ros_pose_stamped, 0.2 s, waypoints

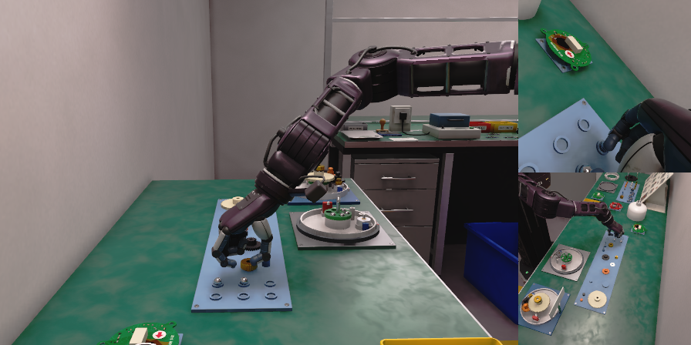R 568 12 37, 0 0 -100, 92 39 0, 10, tips 15 23 91, 15 56 92, 5 36 62, -9 34 55, -18 33 50. Base. Camera 445 591 332, 16 -96 -24, -99 -16 -1
pose: {position: {x: 0.5684, y: 0.0115, z: 0.0365}, orientation: {x: -0.552, y: -0.834, z: 0.000, w: 0.002}}
gripper: {position: 0.0103}
thumb: {thumb_x: 0.0148, thumb_y: 0.0231, thumb_z: 0.0908}
index: {index_x: 0.0149, index_y: 0.0556, index_z: 0.0917}
middle: {middle_x: 0.0048, middle_y: 0.0365, middle_z: 0.0622}
ring: {ring_x: -0.0086, ring_y: 0.0336, ring_z: 0.0554}
little: {little_x: -0.0182, little_y: 0.0328, little_z: 0.0502}
base: {forward: 0.0000, left: 0.0000, turn_left: 0.000}

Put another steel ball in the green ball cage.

pose: {position: {x: 0.5693, y: 0.0106, z: 0.0229}, orientation: {x: -0.552, y: -0.834, z: 0.000, w: 0.002}}
gripper: {position: 0.0102}
thumb: {thumb_x: 0.0148, thumb_y: 0.0229, thumb_z: 0.0908}
index: {index_x: 0.0149, index_y: 0.0556, index_z: 0.0916}
middle: {middle_x: 0.0047, middle_y: 0.0365, middle_z: 0.0623}
ring: {ring_x: -0.0086, ring_y: 0.0336, ring_z: 0.0555}
little: {little_x: -0.0180, little_y: 0.0328, little_z: 0.0503}
base: {forward: 0.0000, left: 0.0001, turn_left: 0.000}
